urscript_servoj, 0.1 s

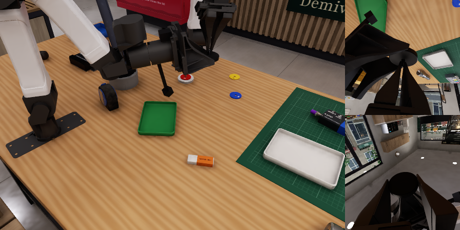R joints 60 1 150 -68 94 -3, 291 77 171, 55 83 12, -83 56 -4, 55. L joints 41 -5 94 63 86 0, 292 83 199, 31 -37 -87, 68 73 -7, 6. Camera 663 -411 482, -55 54 -64, 70 71 0
servoj([1.0518, 0.0104, 2.6230, -1.1869, 1.6390, -0.0531]) # right
rq_move(69) # right
servoj([0.7114, -0.0930, 1.6399, 1.0936, 1.4936, -0.0036]) # left
rq_move(236) # left

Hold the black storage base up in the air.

servoj([1.0518, 0.0104, 2.6230, -1.1842, 1.6390, -0.0531]) # right
rq_move(103) # right
rq_move(189) # left
